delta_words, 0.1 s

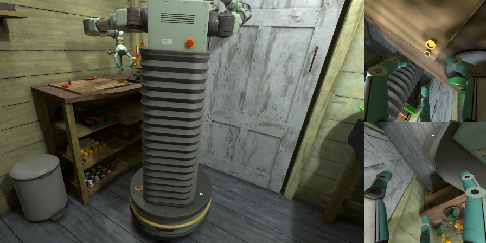R 136 -54 1229, 0 100 0, -100 0 8, 142, tips 0 -82 147, 71 41 147, -71 41 147. L -421 186 1431, 22 89 -40, -43 45 78, 87, tips 0 57 147, 42 -24 147, -43 -24 147. Base. Camera 1117, 2 39 92, 100 -6 0

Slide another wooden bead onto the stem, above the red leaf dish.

R right 0i500500500 L right 0 close 19t500491500i490506491m510506492 B500500500
